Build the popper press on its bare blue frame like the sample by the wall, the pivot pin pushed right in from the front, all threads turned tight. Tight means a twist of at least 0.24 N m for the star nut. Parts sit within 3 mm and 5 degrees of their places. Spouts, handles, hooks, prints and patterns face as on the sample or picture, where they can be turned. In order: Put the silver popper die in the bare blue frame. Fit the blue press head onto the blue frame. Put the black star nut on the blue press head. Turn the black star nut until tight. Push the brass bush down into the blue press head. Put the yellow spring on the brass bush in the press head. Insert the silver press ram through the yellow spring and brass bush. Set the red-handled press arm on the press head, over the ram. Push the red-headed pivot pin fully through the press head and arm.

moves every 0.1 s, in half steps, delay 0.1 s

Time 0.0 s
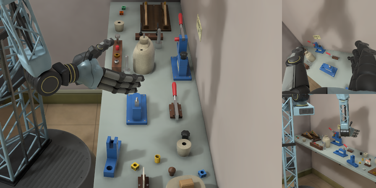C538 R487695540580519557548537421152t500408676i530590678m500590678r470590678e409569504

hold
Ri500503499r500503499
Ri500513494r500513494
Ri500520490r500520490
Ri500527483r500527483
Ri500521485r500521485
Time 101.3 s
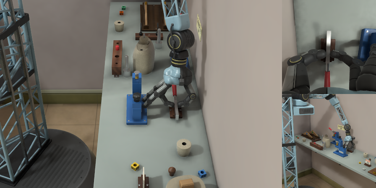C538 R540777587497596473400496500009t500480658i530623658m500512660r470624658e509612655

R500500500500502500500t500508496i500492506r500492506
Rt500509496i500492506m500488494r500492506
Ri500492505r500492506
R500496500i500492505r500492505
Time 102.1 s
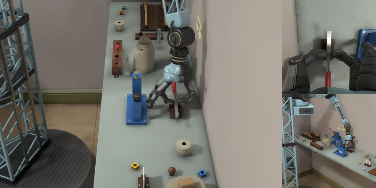C538 R540774587496596473400496501006t500483657i530605671m500512660r470605671e509609656

R501406502
R498394501i500494503
R491388502
R484388505500498500500
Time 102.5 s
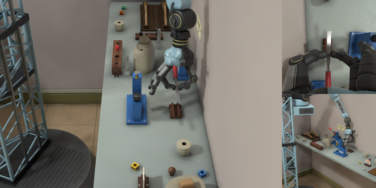C538 R540752587497596473400497501006t500483657i530597675m500512660r470599675e508591658

R466396512
R448406519
R429426527
R413448532
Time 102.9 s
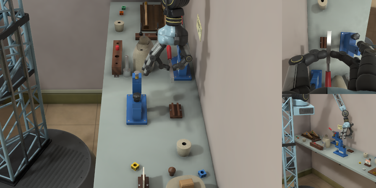C538 R532731590498596473400498500006t500483657i530595676m500512660r470599675e503569661

R400474535
R398494537500500503500
R403510536
R414522531
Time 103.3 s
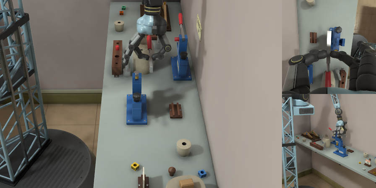C538 R511727598497596472400497500006t500483657i530595676m500512660r470599675e498554658

R442528521
R469530510
R488520504
hold
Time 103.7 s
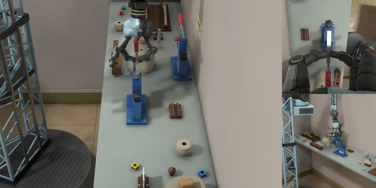C538 R500733602497596472400497500006t500483657i530595676m500513660r470599675e501553646

hold
hold
R505504506498500501500
R506510511496500501500
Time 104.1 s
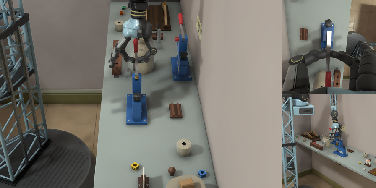C538 R500733602497596472400496500006t500483657i530595676m500513660r470599675e501554645

R504512512494500499500
R501512504
R497508497
R495506497
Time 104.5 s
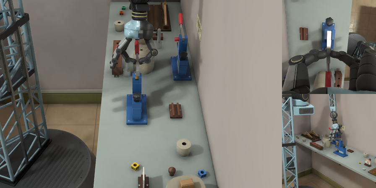C538 R501736604497595470400496500006t500483657i530595676m500512660r470599675e501558653

R494504502
R494506502
R499508498
R502510499
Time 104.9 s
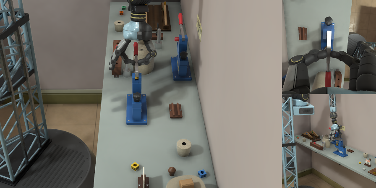C538 R500738604497595470400496500006t500483657i530595676m500513660r470599675e502559651

R503506500
hold
hold
hold
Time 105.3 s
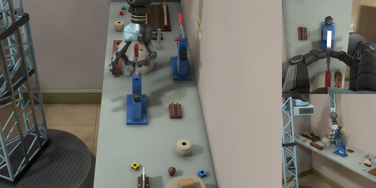C538 R501739604497595470400496500006t500483657i530595676m500513660r470599675e503561650

R500500500
R500504500
R500508500
R500508500
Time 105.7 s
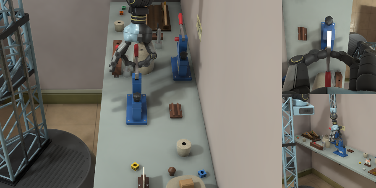C538 R501740604497595470400496500006t500483657i530595676m500513660r470599675e503561650

R500508500e500514518
R500508500e500514518
R498508501e503512503
R500508500e505508491
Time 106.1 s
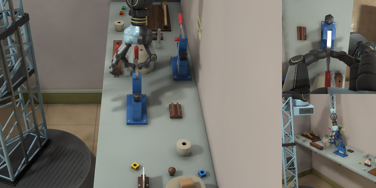C538 R501742604497595470400496500006t500483657i530595676m500512660r470599675e504564652

R499508498e505506491
R500508500e503510495
R498496501e496500508
Re496498508
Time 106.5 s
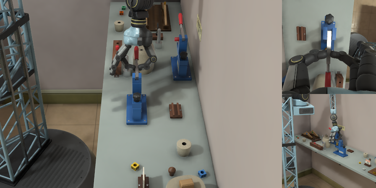C538 R501743604497595470400497500006t500483657i530595676m500512659r470599675e504565651

R500498500e500500503
Re500502500
hold
hold
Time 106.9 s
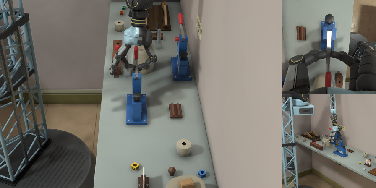C538 R501743604497595470400496500006t500483657i530595676m500513660r470599675e504565652

R500498497
R501498494
R499498493
R499498493
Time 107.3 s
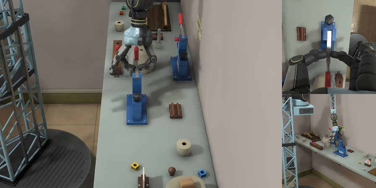C538 R501743603497595470400496500006t500483657i530595676m500513660r470599675e504565651

hold
hold
R500498500
hold
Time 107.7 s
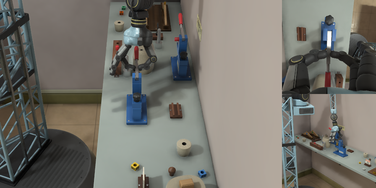C538 R501743603497595470400496500006t500483657i530595676m500513660r470599675e504565650

hold
hold
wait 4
R500500497500502500500t500505497m500491495r500499500
R499500496t500501500m500497499
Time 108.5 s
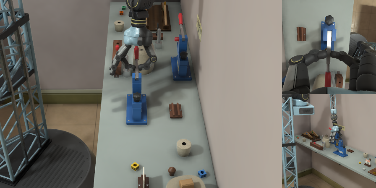C538 R501743603497595470400496500006t500483657i530595676m500513660r470599675e504565651

Rt500499500m500500501r500501500
Rm500501500r500501500
R499500496t500499500
Rm500501499
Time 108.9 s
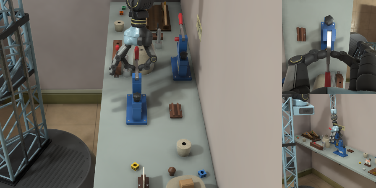C538 R501743603496595470400496501010t500481658i530595676m500514660r470599675e504565651

Rt500497499m500503499
R500498500t500494500i500511494m500507500r500509494
R500488500i500520489r500515491
R500474500t500498501i500520488m500503501r500516490
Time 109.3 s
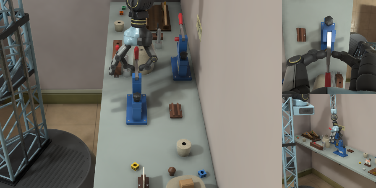C538 R501743602496595470400496501018t500478657i530601673m500519660r470603672e504565650

R500460500i500514490m500501500r500515489
R500452500i500511492r500510492
R500458500i500508494r500508493
R500470500i500505496
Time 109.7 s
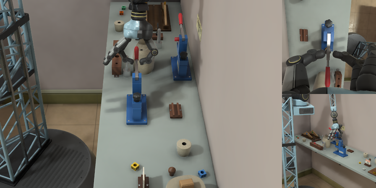C538 R501734602497595470400497501021t500477658i530622660m500521660r470621660e501558652

R500486500
R500496500i500503497
Rr500501499
hold
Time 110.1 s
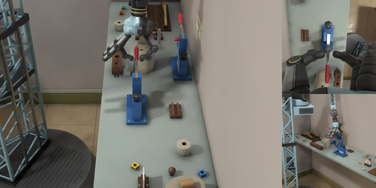C538 R501731602496595470400496501021t500477658i530622660m500521660r470624657e499554654

B499500500
B492500500
B478500500
B463500500
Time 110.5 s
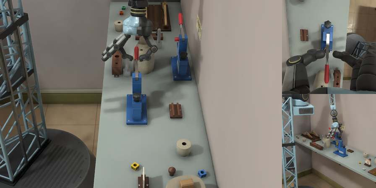C538 R500731602496595470400496501021t500477658i530622660m500521660r470625657e498554655

B451500500
B444500500
B442500500
B444500501
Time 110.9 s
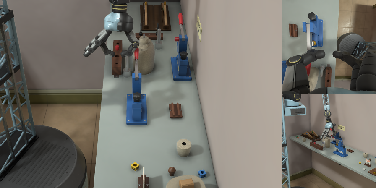C538 R479731611496595470400496501021t500477658i530622660m500521660r470625657e480554663

B452500501
B464500500
B479500500
hold
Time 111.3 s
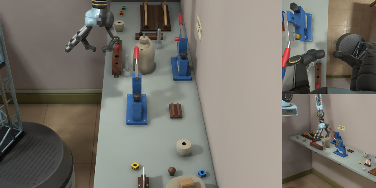C538 R462731618497595470400497501021t500477658i530622660m500521660r470625657e461554670

hold
hold
hold
hold
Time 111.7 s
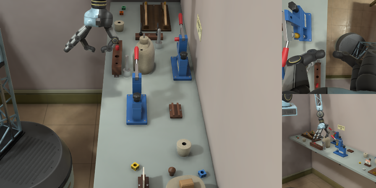C538 R462731618496595470400496501021t500477658i530622660m500521660r470625657e460554671

hold
hold
R503506516503494500500t500499500m500501500
R506512536504488502500
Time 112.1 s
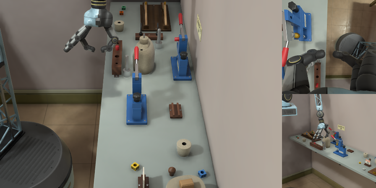C538 R461731619496595470400496500021t500477658i530622660m500521660r470625657e460554671

R511520558507482502500
R516528577510476502500
R520532587510474502500
R519534593511474504500
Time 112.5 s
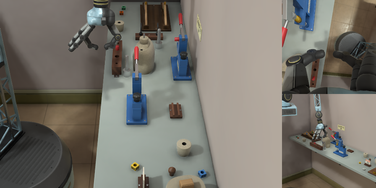C538 R464736632499597475401495485022t500476658i530622660m500522660r470625657e460556673

R518534599513474503500
R519534596513474503500
R522534593513474503500
R522536596511474501500
